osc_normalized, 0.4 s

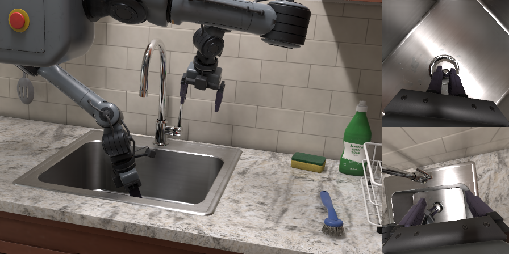R 419 -332 353, 37 14 -92, 6 -99 -12, 94. L 310 -183 49, 18 -28 -94, -85 -53 0, 19. Base. Camera -1044 -649 733, 93 22 -29, 24 -97 5

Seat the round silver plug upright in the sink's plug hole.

[0.000, 0.000, 0.000, 0.000, 0.000, 0.000, -1.00, -0.003, 0.002, -0.013, -0.002, -0.001, -0.008, 1.00, 0.000, 0.000, 0.000]
